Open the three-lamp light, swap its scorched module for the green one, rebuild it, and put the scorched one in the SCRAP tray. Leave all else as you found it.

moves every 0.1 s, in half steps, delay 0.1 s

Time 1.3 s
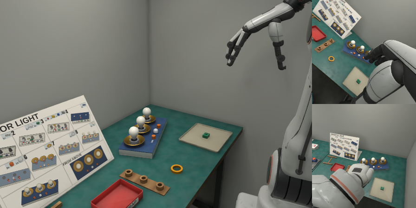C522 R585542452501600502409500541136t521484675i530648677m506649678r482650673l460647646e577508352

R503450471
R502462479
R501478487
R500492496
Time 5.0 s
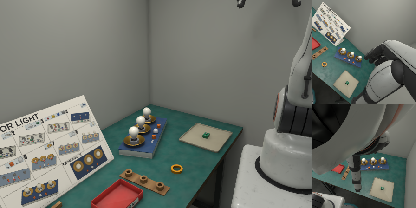C522 R592496465501600501409501541136t521484675i530648677m506649678r482650673l460647646e581472370

B506442500
R498498499 B506446500
B505455500
B504465500
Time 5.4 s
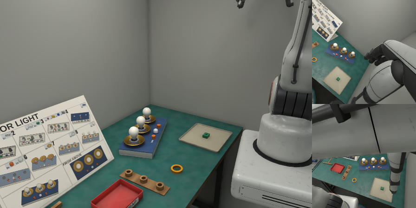C522 R600497490501600500409501541136t521484675i530648677m506649678r482650673l460647646e589472395

B502478500
hold
hold
hold
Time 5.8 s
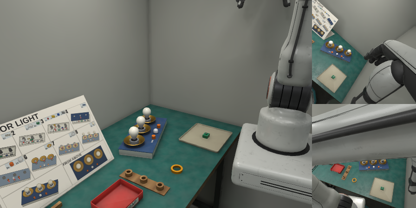C522 R603496500501600500409501541136t521484675i530648677m506649678r482650673l460647646e593472405

hold
hold
hold
hold
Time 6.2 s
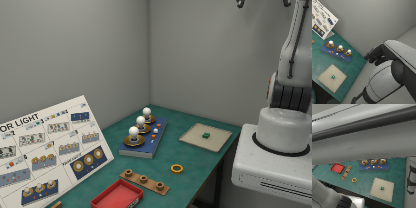C522 R603496499501600500409501541136t521484675i530648677m506649678r482650673l460647646e592472405

hold
hold
Ri501500500r500489502l500498501
Ri502500500m502500500r500447494l502472509
Ri503500500m503500500r502413457l508428497
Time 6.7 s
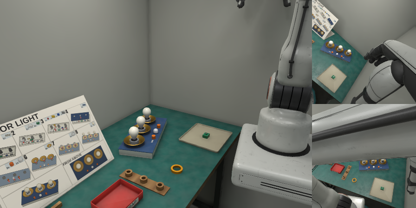C522 R603496499501600500409501541136t521485675i530648677m506649678r482641674l460644647e592472405

Rr504428428l510414458
Rr502467438l506445433
Rl502484451
Ri501500500r501499494l500501477
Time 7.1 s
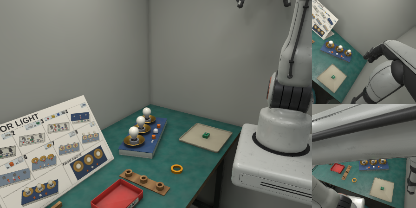C522 R603496499501600500409501541136t521484675i533648677m509649678r485557603l469553597e592472405

Rr501500497
R494506504t500505501i500492501m500494500r500501494l501501495
R483518510t500511501i500486501m500489500l501501498
R469532517t500512501i500487500m500488500
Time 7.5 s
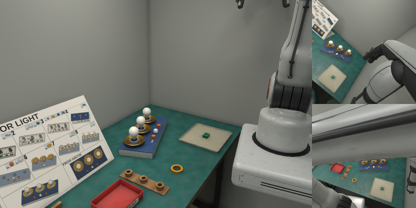C522 R602497500501600500409501541135t522488676i533642678m509645678r486557596l470555585e592472405

R458544524t500513500i500489500m500488500
R446558532t500512500i500488500m500488500
R439566538t500513500i500488500m500488500
R434572540t500513500i500489500m500488500
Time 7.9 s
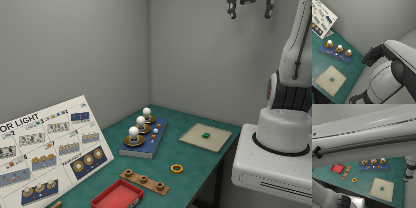C522 R592508506502600499409502541101t522504677i533625678m508629678r486557595l470556584e594473403

R432572539t500512500i500488500m500488500
R431574541t500511500i500488500m500488500
R431574541t500510500i500488500m501488500
R432572539t500510500i500495500m501489500
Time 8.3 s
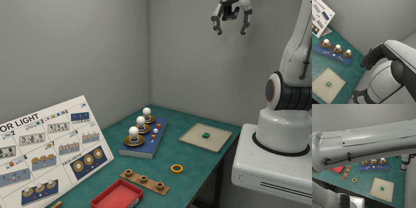C522 R577524515502600499409502541071t522520677i533610678m508613678r486557595l470556584e599472404

R431572536t500508500i500496500m500495500
R432572534t500502500m500497500
R430574534t500498500i500499500
R429574531503508503500t500505499i500496499m500495499r500500498l500500499
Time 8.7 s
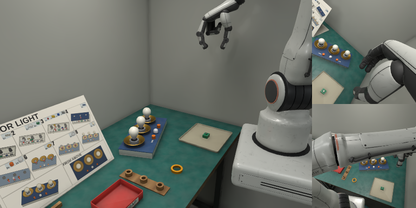C522 R562540523502600499409502541056t522527677i533604678m509605678r486557595l470556584e601471411

R428572527504522502500t500502500i501500500m500499500r500500499l500500501
R435568521504534502500t500505500i500498500m500498500r500500499l501500500
R444556516504542502500t500499500i500502500m500502500l500500501
R455546514504546502500i500501500m500501500
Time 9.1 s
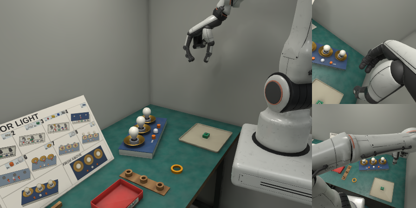C522 R546557529502600498420503560051t522531676i534603678m509603678r486557594l470556584e602470417

R460538512504546502500
R466534508504542502500
R469530507504538502500l501500500
R472526506504534500500
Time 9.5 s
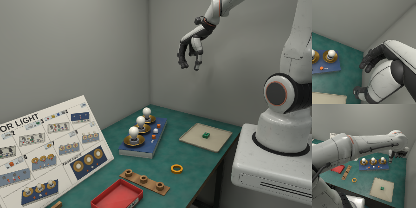C522 R539564531501600498440502580054t522529676i534604678m509604678r486557593l469556585e602470418

R474524505504534500500
R474524505503534499500
R474524506502534501500
R474524506502536501500
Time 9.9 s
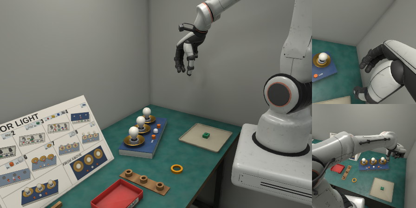C522 R533570532501600499463502593054t522529676i534604678m509604678r486557593l470556585e601470421

R472526506503538499500
R467530506501544498500
R463534506501552498500
R458538507503558499500
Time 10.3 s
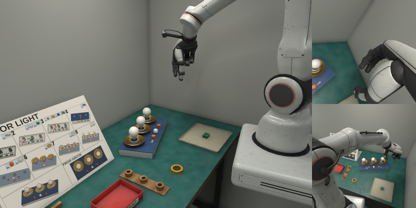C522 R526576533500600499494501600054t522529676i534604678m509604678r486557593l470556585e596471428

R455542503503562499500
R454544502500564500500
R453546504500566500500
R453546504500566500500
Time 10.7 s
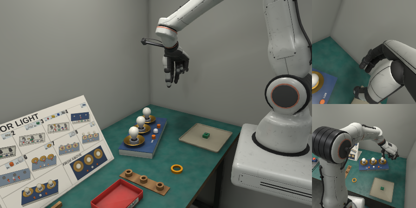C522 R516585535500600500541500591054t522529676i534604678m509604678r486557593l470556585e580475440

R452546502500564500500
R450548501498564499500
R448548500498564499500
R447550502498564499500
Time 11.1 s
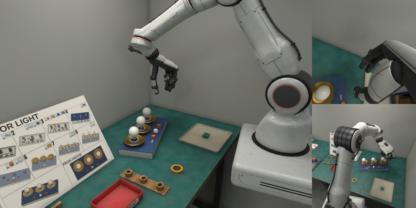C522 R505596536500600500580500560054t522529676i534604678m509604678r486557593l470556585e560487453

R447550502499560502500
R449550503499556502500
R451546504499550502500
R453546504497544501500
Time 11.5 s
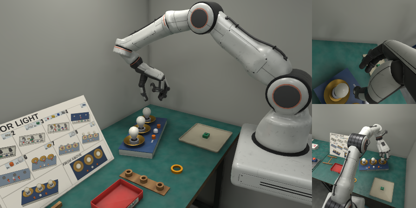C522 R493607536501600501598499519054t522529676i534604678m509604678r486557593l470556585e542508464

R462536504498532504500
R472528504498522504500
R486512503498510504500
hold
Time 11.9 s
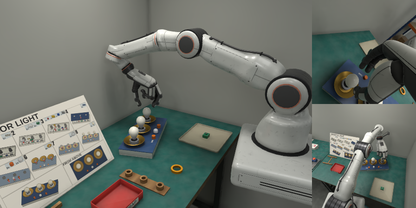C522 R485615537501600500600499496054t522529676i534604678m509604678r486557593l470556585e533530471

hold
hold
R503498499500500500500
hold
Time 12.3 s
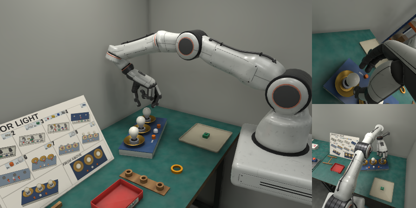C522 R485615537500600500600500496054t522529676i534604678m509604678r486557593l470556585e533531472

R502502501
R503510508
R505518513
R506522511
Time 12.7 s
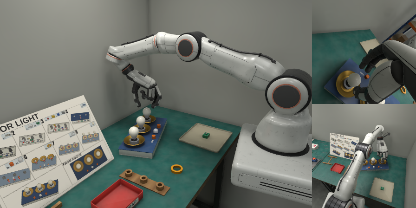C522 R485617539501600500600499496054t522529676i534604678m509604678r486557593l470556585e533534473

R503522508
R504524502
R503524499
R501520498
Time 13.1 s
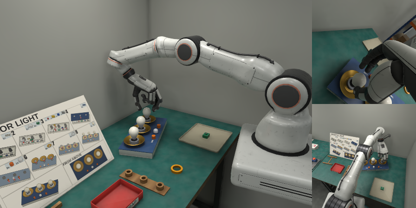C522 R486622540501600500600499496054t522529676i534604678m509604678r486557593l470556585e532536474

R501514498
hold
hold
hold
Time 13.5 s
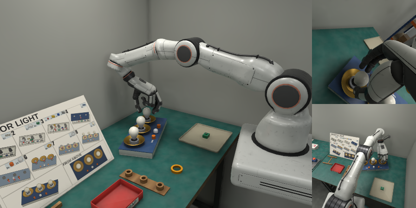C522 R486625540500600500600500496054t522529676i534604678m509604678r486557593l470556585e532538474

Rt500503500i500496500m500496500
Rt500504500m500495500
Ri500495500m500495500
Rt500503500i500495500m500495500
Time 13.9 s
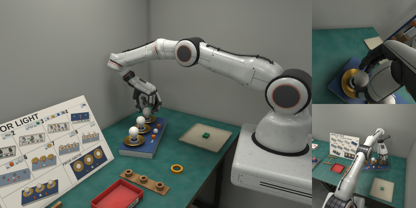C522 R486625540500600500600500496047t522532676i534600678m509600678r486557593l470556585e532538474

Rt500503500m500495500
Ri500495500m500495500
Rt500503500i500495500m500495500
Rt499503500i500495500m500501500
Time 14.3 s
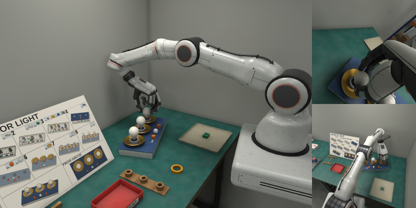C522 R486625540500600500600500496039t522535676i534594678m509595678r486557593l470556585e532538474

Rt499499500i500495500
Rt500502500i499499500m500497499
Rt501509498i499496498m500493498r500500498l500500498
Rt501514497i499495498m500492498r500500496l501500496
Ri499494498r500500496
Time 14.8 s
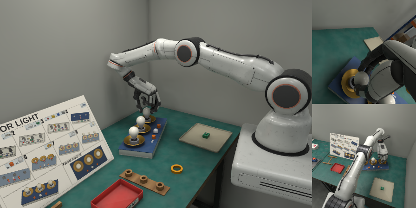C522 R486625540500600500600500496036t522536676i534592678m509594678r486557592l470556583e532538474

Rm499493498r500500496l501501496
Rr500500496l501501496
Rt501513498i499494499m499492498r500501496
Rt501515497i499493498r500501496l500501497
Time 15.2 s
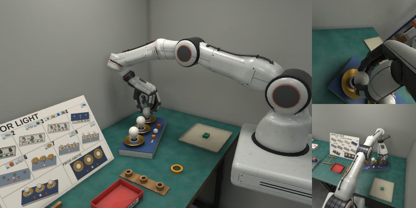C522 R486625540500600500600500496035t522537676i534592678m509594678r486557587l470557578e532538474

Rt501517496i499492498m500491497r500501496l500501497
Rt501518496m500490497r500501496l500501497
R503498499500478500500i499492498l500501497
R503498499500450500500r499502498
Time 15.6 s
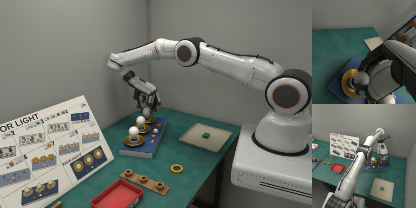C522 R486625540500600500600500498034t522537676i534591678m509593678r486558582l470558574e532538474

R501500498502436501500r499502498l500501498
R501500498502428501500
R501500498502420501500t495517495m500493497r500502499
R503500499500414500500
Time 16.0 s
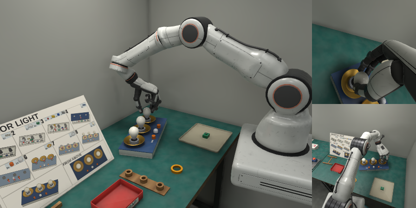C522 R485624540500600500588500547034t526537677i534591678m508592678r486560580l469559572e535520467

R503500499500410500500
R505498498502408501500
R505498498502408501500
R505500498502406501500
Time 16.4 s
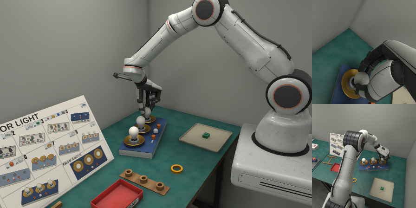C522 R485624540500600500539500592034t523536676i534590678m509592678r486561580l469559572e545501460

R507500499499406502500
R507500499499408502500t497518495
R507500499499420502500
R509500499499456502500
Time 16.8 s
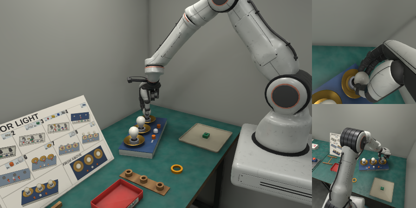C522 R484624539501600500469500595034t523537676i534591678m509593678r486561580l469559572e557491458

hold
R508500501500500500500
hold
hold
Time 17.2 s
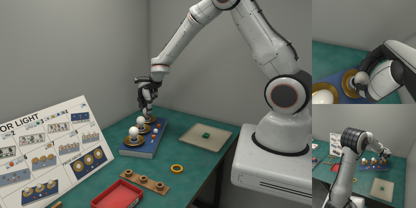C522 R484624539500600500457500590034t522537676i534591678m509594678r486561580l469559572e560490459

Rt498511498i499495499m500494498
Rt500502500i500499500m500498500
R506500500t500499500i500501500m500501500
R504502500500508500500t500499500i500501500m500501500
R502502501500540500500t499498500i500501500m500502500
R501500503498576499500t500497500i500502500m500502500
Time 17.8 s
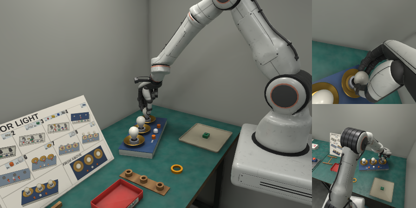C522 R485624538499600500459500591037t523536676i534593678m509596678r486561580l469559572e560490459

R500498504501592498500t499493500i499509500m500507500r500499502l500499502
R503498503501596498500i499511499r500500505l501496504
R502498501501596498500t499497500i499507499r500498505l501497507
R502498501499594497500i500502500r500497509l501499504
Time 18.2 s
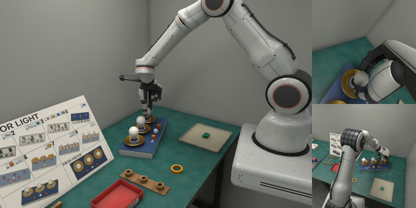C522 R485624539499600500521501598051t522530676i534602678m509602678r486560582l469558574e550496458

R502498501499594497500i500499501l501500503
R502500501499592497500r500499507l500501504
R501500498499586497500m500499500l501499506
R503500499498580499500t500504501i500494500m500494500
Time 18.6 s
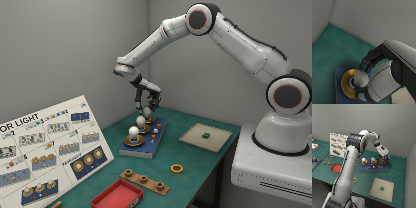C522 R485624540499600500580500561053t521529676i533603678m509604678r486557591l470556580e539511463

R503500499498574499500
R504500502498570499500t500504500i500494499m500494499
R503500499498554499500t500505500i500494500m500494500
R503500499497530501500t500505500i500495500m500495500
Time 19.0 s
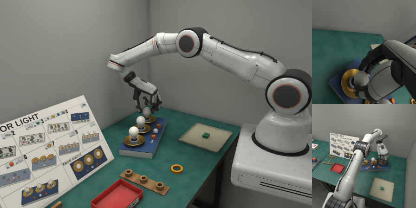C522 R486624540500600501600500508043t522533677i533597678m509598678r486557594l470555584e533531472

R501500498499510502500t499500500i500495500m500495500
Rt500499500i500494500m500500499
Rt501508498i500497499m500496498r500500499l500500499
Rt502516496i499495498m500493497r500500496l500501497
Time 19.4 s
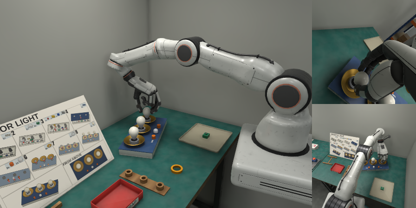C522 R486624540500600500600500495038t521534677i534592679m509595678r486557594l470555584e532537474

Rt502522495i499492497m499489497l501501496
R503498499500488500500t501514497i499494498m499492498r500500496l501501496
R503498499500462500500r500500496l501501496
R501498498500442500500i499495499r500500496
